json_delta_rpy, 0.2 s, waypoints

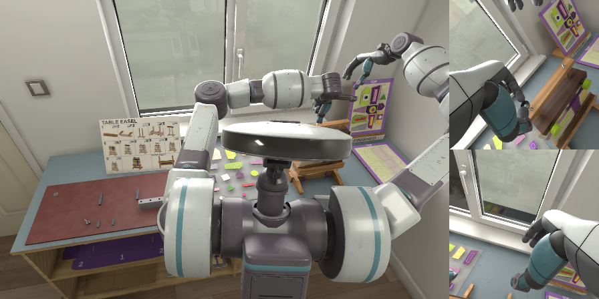R 847 -465 534, -5 33 -94, 99 15 0, 76, tips 21 10 153, 30 106 155, 6 106 154. L 708 -306 407, 0 2 -100, -98 18 0, 4, tips 24 -40 133, 27 -74 135, 9 -54 86. Base. Camera -312 112 1112, 75 0 -67, 2 -100 2

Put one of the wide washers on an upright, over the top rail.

{"right": {"position": {"x": 1.0, "y": 1.8, "z": 1.5}, "rotation": {"roll": -0.2, "pitch": 0.0, "yaw": 0.0}, "thumb": {"thumb_x": -0.1, "thumb_y": 0.4, "thumb_z": 0.0}, "index": {"index_x": 0.0, "index_y": 0.2, "index_z": 0.0}, "middle": {"middle_x": 0.0, "middle_y": 0.2, "middle_z": 0.0}}, "left": {"position": {"x": 1.8, "y": -0.6, "z": -18.2}, "rotation": {"roll": -0.5, "pitch": -0.5, "yaw": 0.0}, "grip": 0.01, "thumb": {"thumb_x": 0.2, "thumb_y": -2.4, "thumb_z": -0.9}, "index": {"index_x": 0.1, "index_y": 2.2, "index_z": -0.9}, "middle": {"middle_x": 0.0, "middle_y": 0.0, "middle_z": -0.1}}, "base": {"forward": 0.0, "left": -0.1, "turn_left": 0.0}}
